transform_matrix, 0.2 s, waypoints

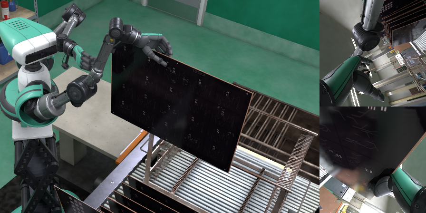R 483 -479 760, 54 -70 -47, 76 65 -9, 0, tips 18 37 123, 20 48 123, 5 47 124, -13 46 121, -27 49 109. L 285 -237 601, 95 -31 -8, 30 95 -10, 96, tips 15 12 123, 21 -106 124, 4 -106 125, -13 -107 122, -28 -104 102. Camera 43 -1737 1606, 26 74 -62, 96 -25 10
right matrix: -0.364 0.756 0.544 0.483 0.308 0.649 -0.695 -0.479 -0.879 -0.085 -0.469 0.760; gripper: 0.000; thumb: 0.018 0.037 0.123; index: 0.020 0.048 0.123; middle: 0.005 0.047 0.124; ring: -0.013 0.046 0.121; little: -0.027 0.049 0.109
left matrix: -0.107 0.303 0.947 0.285 -0.072 0.948 -0.311 -0.237 -0.992 -0.102 -0.079 0.601; gripper: 0.096; thumb: 0.015 0.012 0.123; index: 0.021 -0.106 0.124; middle: 0.004 -0.106 0.125; ring: -0.013 -0.107 0.122; little: -0.028 -0.104 0.102

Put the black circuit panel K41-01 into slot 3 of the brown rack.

right matrix: -0.348 0.757 0.553 0.473 0.296 0.648 -0.702 -0.463 -0.889 -0.081 -0.450 0.785; thumb: 0.012 0.071 0.104; index: 0.019 0.029 0.113; middle: 0.005 0.037 0.117; ring: -0.012 0.044 0.121
left matrix: -0.018 0.404 0.915 0.274 -0.005 0.915 -0.404 -0.248 -1.000 -0.012 -0.015 0.601
